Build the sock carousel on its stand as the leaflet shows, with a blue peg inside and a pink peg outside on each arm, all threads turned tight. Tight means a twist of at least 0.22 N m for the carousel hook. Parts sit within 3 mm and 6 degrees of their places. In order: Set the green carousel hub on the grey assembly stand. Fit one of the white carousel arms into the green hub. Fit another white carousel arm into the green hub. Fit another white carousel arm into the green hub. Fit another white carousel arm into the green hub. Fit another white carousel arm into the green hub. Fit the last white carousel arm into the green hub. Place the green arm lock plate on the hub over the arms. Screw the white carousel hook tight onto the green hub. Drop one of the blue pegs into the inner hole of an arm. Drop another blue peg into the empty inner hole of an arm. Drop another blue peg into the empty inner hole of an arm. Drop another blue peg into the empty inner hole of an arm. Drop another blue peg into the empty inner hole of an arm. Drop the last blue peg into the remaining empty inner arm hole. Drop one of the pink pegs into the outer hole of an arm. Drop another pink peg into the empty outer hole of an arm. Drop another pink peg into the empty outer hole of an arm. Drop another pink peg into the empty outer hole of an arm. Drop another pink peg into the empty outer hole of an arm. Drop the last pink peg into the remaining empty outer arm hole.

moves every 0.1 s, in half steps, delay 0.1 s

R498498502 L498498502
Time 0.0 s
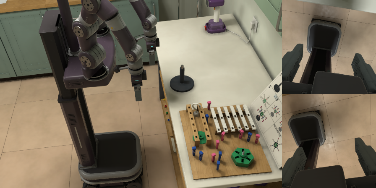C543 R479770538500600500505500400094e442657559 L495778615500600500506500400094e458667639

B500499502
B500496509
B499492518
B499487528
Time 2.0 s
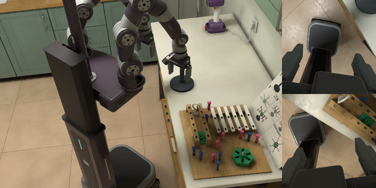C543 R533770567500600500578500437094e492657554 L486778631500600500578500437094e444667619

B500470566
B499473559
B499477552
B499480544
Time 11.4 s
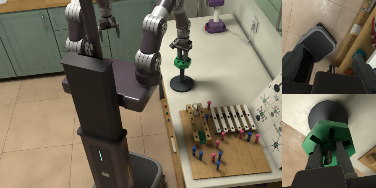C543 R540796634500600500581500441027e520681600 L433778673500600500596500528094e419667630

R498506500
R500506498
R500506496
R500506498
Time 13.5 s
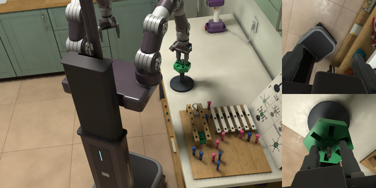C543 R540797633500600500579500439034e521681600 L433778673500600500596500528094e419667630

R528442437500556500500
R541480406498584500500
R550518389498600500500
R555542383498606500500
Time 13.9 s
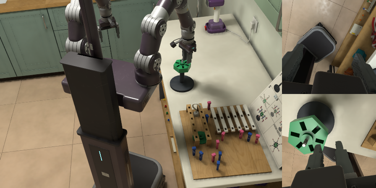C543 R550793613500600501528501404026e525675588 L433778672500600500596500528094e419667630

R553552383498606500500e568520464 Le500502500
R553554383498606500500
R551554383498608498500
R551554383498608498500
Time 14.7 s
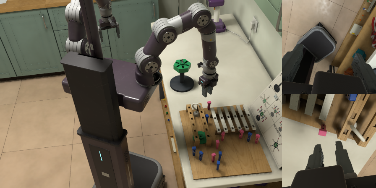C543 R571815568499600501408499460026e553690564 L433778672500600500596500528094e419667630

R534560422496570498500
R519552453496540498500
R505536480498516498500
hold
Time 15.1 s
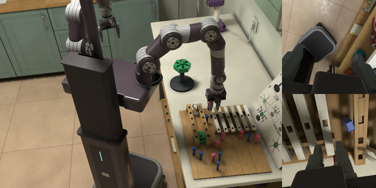C543 R576827557499600500400499493026e560701556 L434778672500600500596500528094e419667630

R498502498
hold
hold
hold
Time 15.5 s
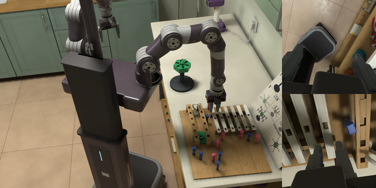C543 R576827557500600500400500493026e560701556 L434778672500600500596500528094e419667630

hold
R496498498
hold
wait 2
R498514500500502498500
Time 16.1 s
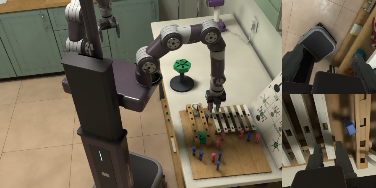C543 R576827557500600500400500493026e560701556 L434778672500600500596500528094e419667630

R498532498
R498536498
R498528498
R498514500
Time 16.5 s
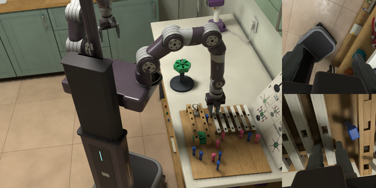C543 R576833557500600500400500494026e562707556 L434778672500600500596500528094e419667630

hold
hold
R496496498500500500474
R498498498
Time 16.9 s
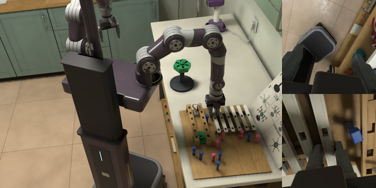C543 R576834557500600500400500494026e562708556 L434778673500600500596500528094e419667630

hold
R498498500
hold
hold
R498478500
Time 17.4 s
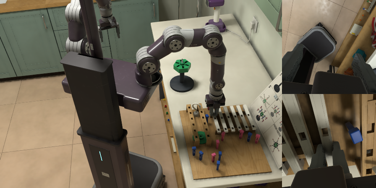C543 R576834557500600500400500494017e562708556 L434778672500600500596500528094e419667630

R498456500
R496434500
R492420506
R480410531
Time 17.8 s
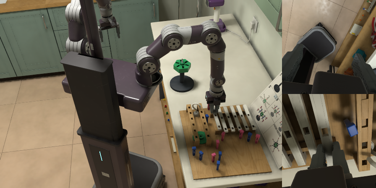C543 R576824557501600500400501494017e557697556 L434778672500600500596500528094e419667630

R463406560
R447418585
R438432599
R436442607502498502500
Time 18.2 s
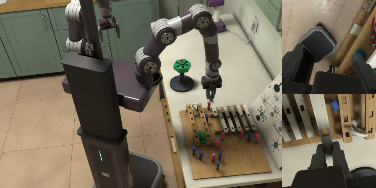C543 R567805574501600499400501494017e545681567 L433778673500600500596500528094e419667630

R436444607
R436444607
R436444607
R436444609
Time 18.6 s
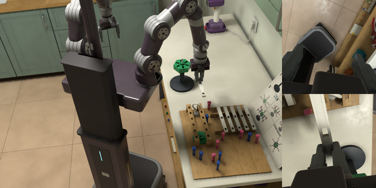C543 R555795594501600500400501493017e529672579 L433778673500600500596500528094e419667630

R436450607
R445480593
R456514574
R474536543
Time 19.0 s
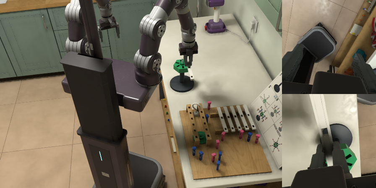C543 R543788614501600500400501493017e520671588 L433778673500600500596500528094e419667630

R489540515
R498526500
hold
R498500498 L498498498
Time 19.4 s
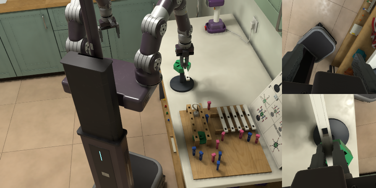C543 R541795618500600501400500493017e522675592 L433778673500600500596500528094e419667630

hold
hold
hold
hold
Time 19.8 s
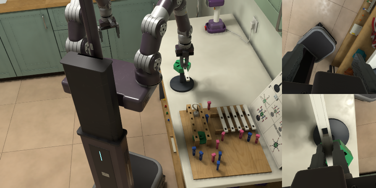C543 R541795618500600501400500493017e522675592 L433778673500600500596500528094e419667630

R500498498
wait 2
R500506500
R498512500498498500500
R498514498
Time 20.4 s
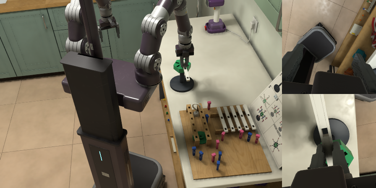C543 R541796618500600500400500493017e523676593 L433778673500600500596500528094e419667630

R498516498
R498520498
R500524498
R500524498
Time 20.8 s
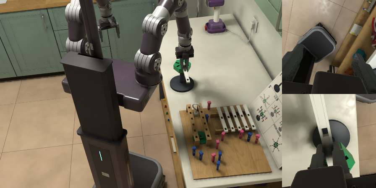C543 R541800618500600499400500492017e524679595 L433778673500600500596500528094e419667630

R498518498
R498510498
hold
hold
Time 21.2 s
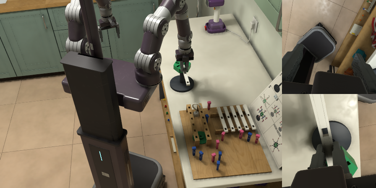C543 R541804618500600500400500492017e525681596 L433778673500600500596500528094e419667630

hold
hold
R500498498500500500510
hold
hold
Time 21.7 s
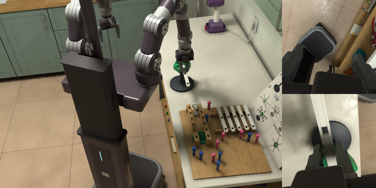C543 R541803618500600500400500492027e525681596 L433778673500600500596500528094e419667630

R498500500
R498496500
R500478498
R507460490
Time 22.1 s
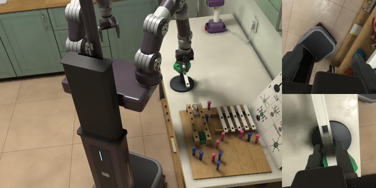C543 R541802618500600500400500492027e525680596 L433778673500600500596500528094e419667630

R532458466
R562468439
R579492420
R585520411
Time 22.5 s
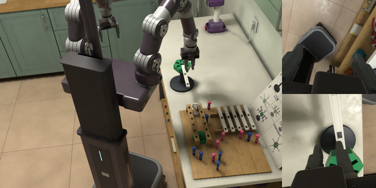C543 R552796608500600500400500492027e530676586 L433778673500600500596500528094e419667630

R581542406
R575552406
R570556404500502498500
R566558400
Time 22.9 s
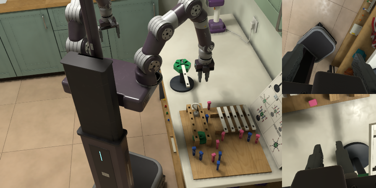C543 R569806588499600501400499493027e545684576 L434778673500600500596500528094e419667630

R562558395
R558558395
R550558403
R539556414
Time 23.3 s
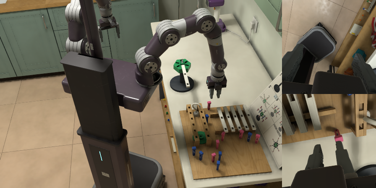C543 R581819567499600501400499493027e557696562 L434778672500600500596500528094e419667630

R526548437
R514536459
R507518480
hold
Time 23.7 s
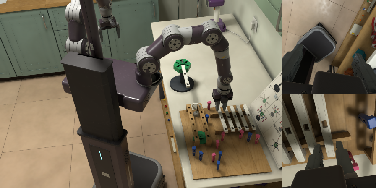C543 R585827558499600500400499493027e561703556 L434778673500600500596500528094e419667630

R498498498
hold
hold
hold
R498516498
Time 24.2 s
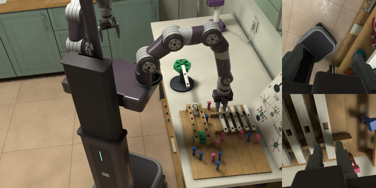C543 R585827558500600500400500493027e561703556 L434778673500600500596500528094e419667630

R498532498500502498500
R498534500
R498526500
R496514500
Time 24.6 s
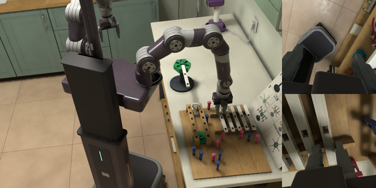C543 R586833558500600500400500494027e563709556 L434778673500600500596500528094e419667630

hold
hold
R498498498500500500473
hold
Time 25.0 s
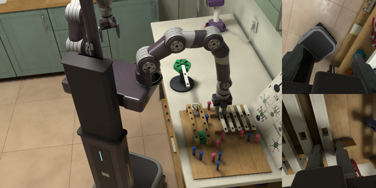C543 R585834558500600500400500494017e563710556 L433778673500600500596500528094e419667630

hold
hold
hold
hold
R498478500
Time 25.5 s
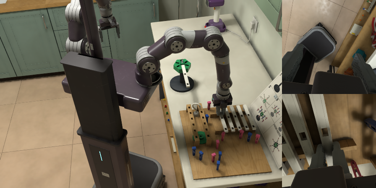C543 R585834558500600500400500494017e563710556 L434778673500600500596500528094e419667630

R498456500500498500500
R498434508500492500500
R493424524500484500500
R487422561500460502500
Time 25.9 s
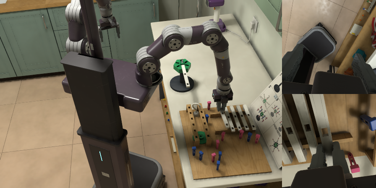C543 R585822560501600500401501488017e559699557 L434778672500600500596500528094e419667630

R480428599500434502500
R473436621500420502500
R469440624500416502500
R463442624502414502500
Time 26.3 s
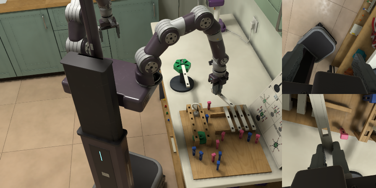C543 R581809583501600499420500440017e550689572 L434778673500600500596500528094e419667630

R457442622502412502500
R453444620502412502500
R451444619502414502500
R447442619502414502500
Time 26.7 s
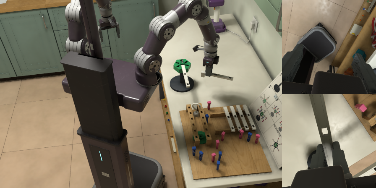C543 R572797608501600499471500404017e539682585 L433778673500600500596500528094e419667630

R443444617502414502500
R439446615502412502500
R436454611502414502500
R441488595502426502500
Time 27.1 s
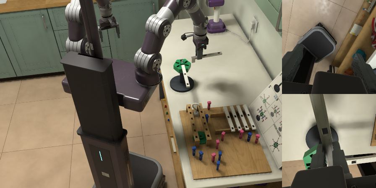C543 R559786632501600500532499405017e528679595 L433778673500600500596500528094e419667630

R452524573502444500500
R474546541502468500500
R491546514
R498528500
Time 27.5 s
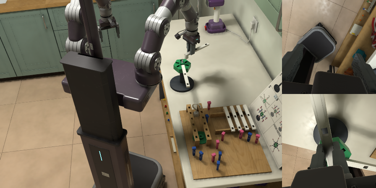C543 R553793642501600500556500417017e526685602 L433778673500600500596500528094e419667630

hold
R498498498
hold
R498500500
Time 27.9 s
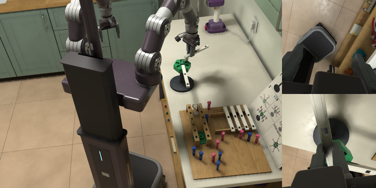C543 R553795642501600500556500417017e526686603 L433778673500600500596500528094e419667630

R498504500502498500500
R500508498
R500512496502500500500
R498514498
